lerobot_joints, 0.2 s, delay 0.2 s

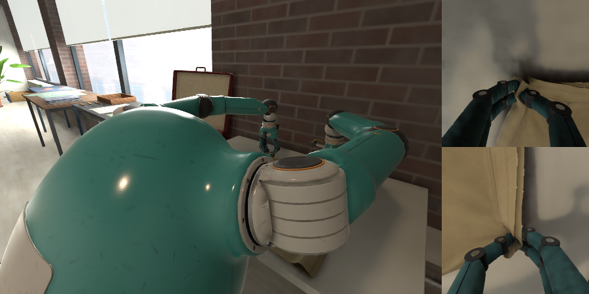R joints 111 36 -77 51 86 -81 40, 690 -110 122, 14 -1 -99, 99 0 14, 0, tips 0 -9 146, 12 4 147, -12 5 148. L joints 110 44 -79 55 -91 79 -55, 694 169 125, 14 0 -99, -1 -100 0, 0, tips 0 13 145, 12 -1 147, -12 -2 146. Torso joints 380. Base. Camera -151 -321 552, 67 64 -38, 69 -72 0
{"right_j1.pos": 111.1, "right_j2.pos": 36.1, "right_j3.pos": -76.9, "right_j4.pos": 51.3, "right_j5.pos": 85.9, "right_j6.pos": -80.6, "right_j7.pos": 39.8, "right_grip.pos": 0, "right_thumb_x.pos": 0.0, "right_thumb_y.pos": -8.8, "right_thumb_z.pos": 145.9, "right_index_x.pos": 11.5, "right_index_y.pos": 4.1, "right_index_z.pos": 147.3, "right_middle_x.pos": -11.5, "right_middle_y.pos": 4.7, "right_middle_z.pos": 147.6, "left_j1.pos": 110.4, "left_j2.pos": 44.0, "left_j3.pos": -79.1, "left_j4.pos": 55.1, "left_j5.pos": -90.9, "left_j6.pos": 78.6, "left_j7.pos": -54.8, "left_grip.pos": 0, "left_thumb_x.pos": 0.0, "left_thumb_y.pos": 13.1, "left_thumb_z.pos": 144.8, "left_index_x.pos": 11.5, "left_index_y.pos": -1.0, "left_index_z.pos": 146.5, "left_middle_x.pos": -11.5, "left_middle_y.pos": -2.3, "left_middle_z.pos": 145.7, "t1.pos": 379.7, "forward.pos": 0.0, "left.pos": 0.0, "turn_left.pos": 0.0}

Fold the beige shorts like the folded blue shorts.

{"right_j1.pos": 110.5, "right_j2.pos": 32.6, "right_j3.pos": -76.7, "right_j4.pos": 44.0, "right_j5.pos": 85.5, "right_j6.pos": -79.3, "right_j7.pos": 35.7, "right_grip.pos": 0, "right_thumb_x.pos": 0.0, "right_thumb_y.pos": 15.3, "right_thumb_z.pos": 132.7, "right_index_x.pos": 11.5, "right_index_y.pos": -14.7, "right_index_z.pos": 137.0, "right_middle_x.pos": -11.5, "right_middle_y.pos": -14.8, "right_middle_z.pos": 137.1, "left_j1.pos": 109.4, "left_j2.pos": 41.4, "left_j3.pos": -79.3, "left_j4.pos": 50.2, "left_j5.pos": -91.2, "left_j6.pos": 77.2, "left_j7.pos": -57.3, "left_grip.pos": 0, "left_thumb_x.pos": 0.0, "left_thumb_y.pos": -8.3, "left_thumb_z.pos": 133.9, "left_index_x.pos": 11.5, "left_index_y.pos": 16.4, "left_index_z.pos": 137.1, "left_middle_x.pos": -11.5, "left_middle_y.pos": 12.3, "left_middle_z.pos": 137.3, "t1.pos": 379.7, "forward.pos": -0.2, "left.pos": 0.0, "turn_left.pos": 0.0}
